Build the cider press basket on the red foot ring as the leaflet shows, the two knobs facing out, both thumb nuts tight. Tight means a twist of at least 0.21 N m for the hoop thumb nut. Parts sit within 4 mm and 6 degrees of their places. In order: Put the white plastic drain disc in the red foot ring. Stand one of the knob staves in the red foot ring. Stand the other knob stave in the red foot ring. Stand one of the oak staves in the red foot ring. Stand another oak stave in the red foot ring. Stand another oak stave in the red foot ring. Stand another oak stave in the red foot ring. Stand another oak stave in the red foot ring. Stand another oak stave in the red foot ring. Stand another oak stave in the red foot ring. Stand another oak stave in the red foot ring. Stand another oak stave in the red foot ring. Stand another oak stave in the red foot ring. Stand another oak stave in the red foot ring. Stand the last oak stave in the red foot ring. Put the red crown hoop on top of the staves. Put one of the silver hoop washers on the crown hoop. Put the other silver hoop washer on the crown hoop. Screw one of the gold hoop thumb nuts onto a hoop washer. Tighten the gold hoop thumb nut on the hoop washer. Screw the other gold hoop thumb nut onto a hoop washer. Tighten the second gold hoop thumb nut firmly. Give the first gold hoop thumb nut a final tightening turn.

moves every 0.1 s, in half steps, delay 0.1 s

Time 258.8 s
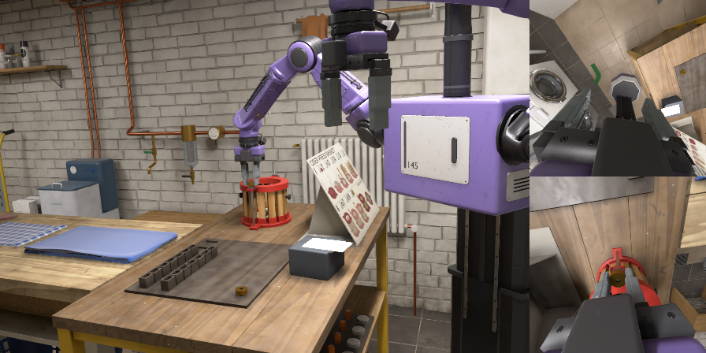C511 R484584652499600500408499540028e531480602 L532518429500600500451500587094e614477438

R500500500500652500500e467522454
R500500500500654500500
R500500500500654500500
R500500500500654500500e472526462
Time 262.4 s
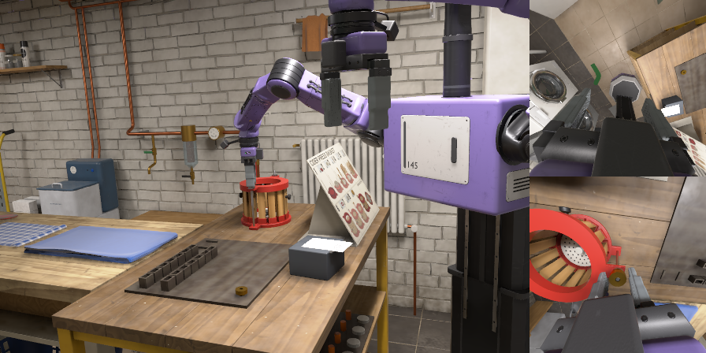C511 R484584652500600500501500400038e515497581 L532518429500600500451500587094e614477438

R500500500502356501500e506488506
R500500500500354500500
R500500500500354500500e507486511
R500500500500354500500
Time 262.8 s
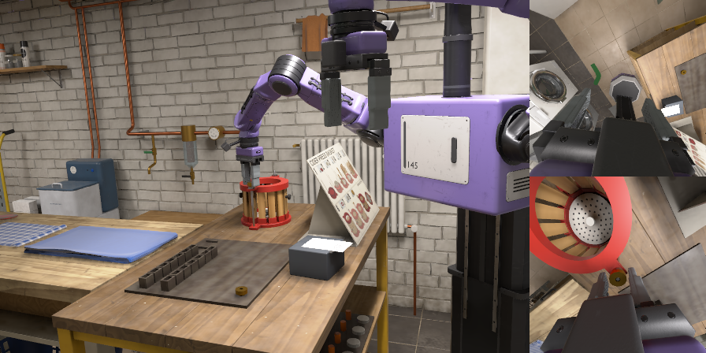C511 R484584652499600500571501430038e516495582 L532518429500600500451500587094e614477438

R500500500500356500500
R500500500501356498500e510484514
R500498500503356499500
R500498500502356501500e513484513
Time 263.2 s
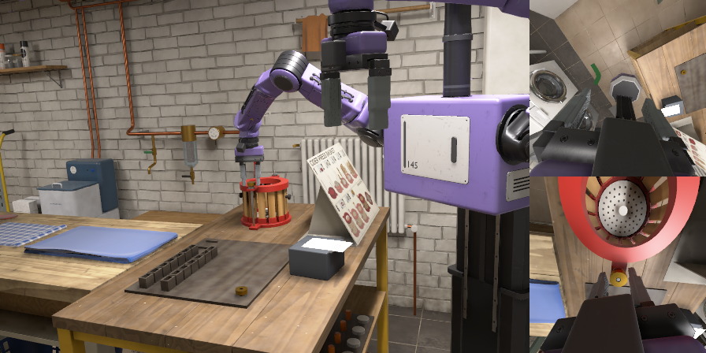C511 R484584652500600500600500501038e518492585 L532518429500600500451500587094e614477438

R503500499500356500500
R503500499500354500500
R502500501501354498500e516480522
R500500500501354498500
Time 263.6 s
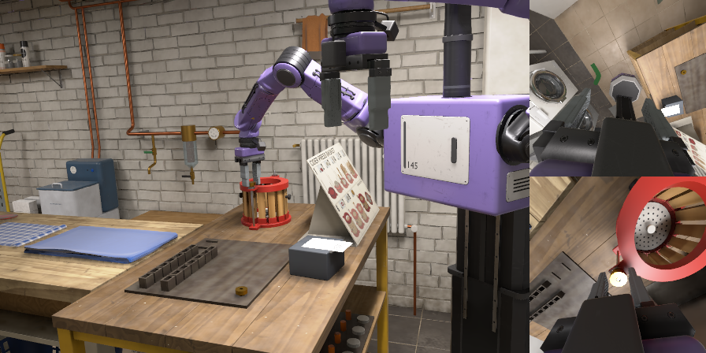C511 R484584652499600500570500571038e520489588 L532518429500600500451500587094e614477438

R500500500502356501500
R500498500500356500500e521478528
R500498500502356501500
R500498500500356500500
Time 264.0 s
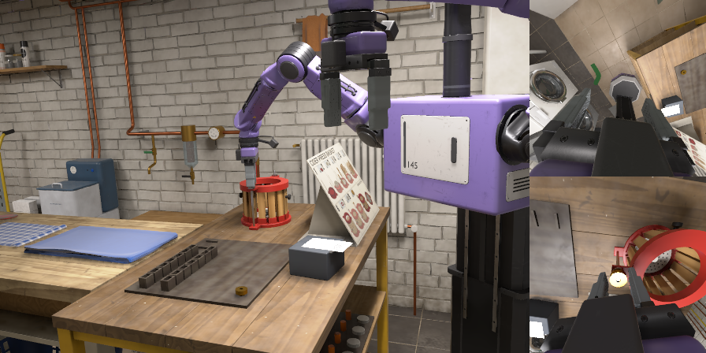C511 R484584652499600500500500600038e523486592 L532518429500600500451500587094e614477438

R500500500502354501500e525480533
R500500500500354500500
R500500500502354501500
R500500500503356499500
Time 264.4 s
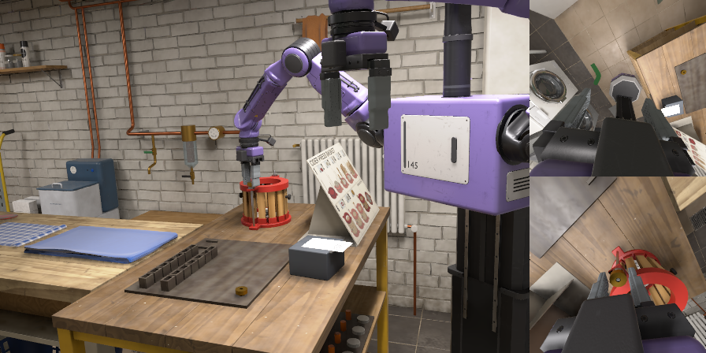C511 R484584652499600500429500570038e527483597 L532518429500600500451500587094e614477438

R500500500502356501500e531484541
R500500500502356501500
R500500500500380500500
R500498500500420500500
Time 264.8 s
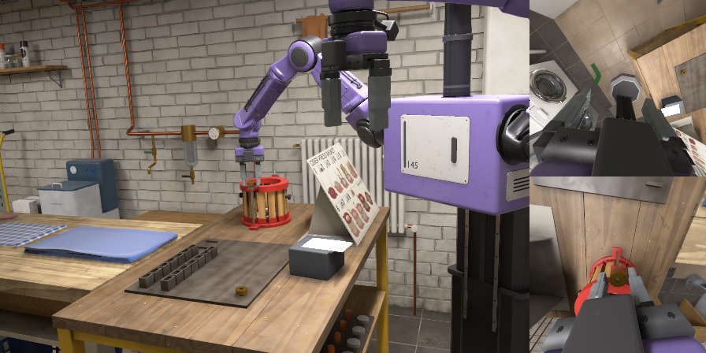C511 R484584652499600500400499499038e532480604 L532518429500600500451500587094e614477438

hold
hold
hold
hold
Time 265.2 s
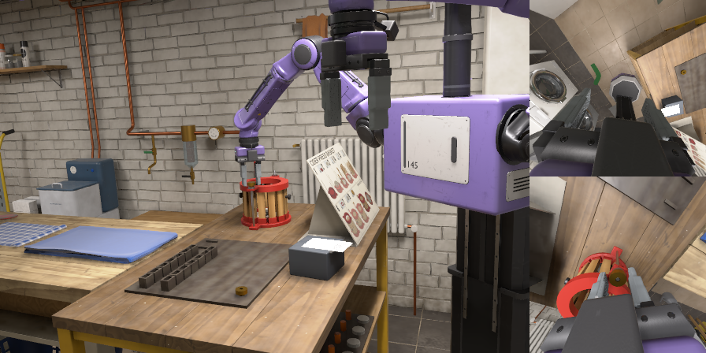C511 R484584652499600500403499474038e535479608 L532518429500600500451500587094e614477438

R500500500500500500462
hold
hold
hold
